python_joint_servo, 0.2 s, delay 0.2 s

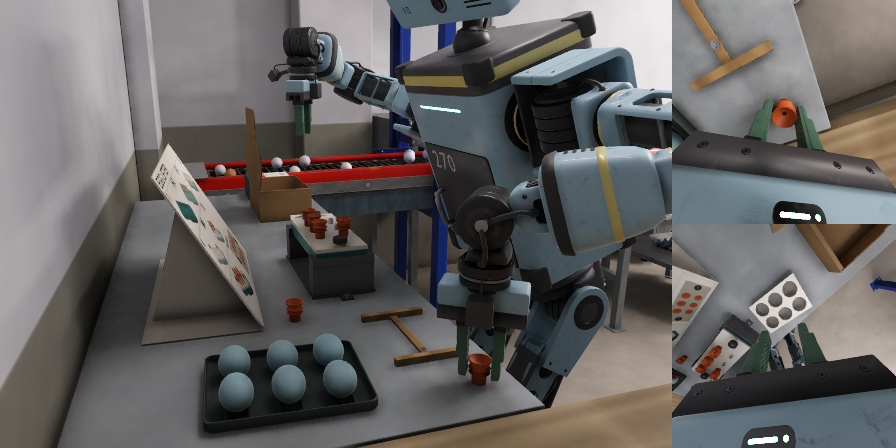R joints 136 77 -88 126 -69 108 -95, 343 -359 272, 0 0 -100, -54 -84 0, 39. L joints 91 95 -93 134 76 -73 -87, 285 415 24, 0 -1 -100, -79 61 0, 31. Torso joints 453. Base. Camera 643 988 404, -26 -93 -27, -96 28 -2
right.servo_j([2.378, 1.343, -1.539, 2.193, -1.212, 1.880, -1.663])
right.gripper.move(0.039)
left.servo_j([1.588, 1.662, -1.615, 2.343, 1.320, -1.271, -1.510])
left.gripper.move(0.031)
torso.move(0.453)
base.move(0.000, 0.000, 0.000)

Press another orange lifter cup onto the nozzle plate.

right.servo_j([2.378, 1.344, -1.539, 2.193, -1.212, 1.880, -1.663])
left.servo_j([1.603, 1.675, -1.587, 2.357, 1.351, -1.302, -1.517])
left.gripper.move(0.000)
